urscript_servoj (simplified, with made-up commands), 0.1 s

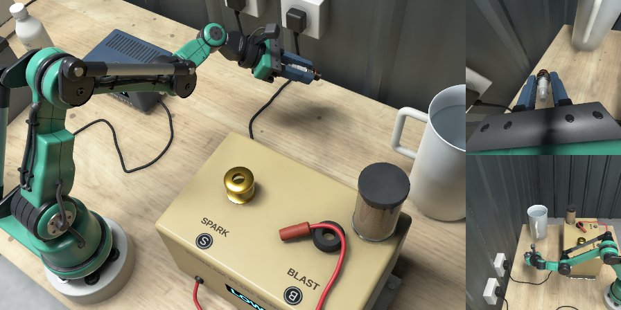R joints 5 35 131 -51 57 -113, 452 -156 1041, 48 -70 -53, -82 -57 0, 21. Camera -75 -465 1679, 41 41 -82, 57 -81 -12
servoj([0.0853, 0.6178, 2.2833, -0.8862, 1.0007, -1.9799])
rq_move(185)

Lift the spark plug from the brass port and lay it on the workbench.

servoj([0.0916, 0.8496, 2.4999, -0.9454, 0.9769, -1.9521])
rq_move(255)
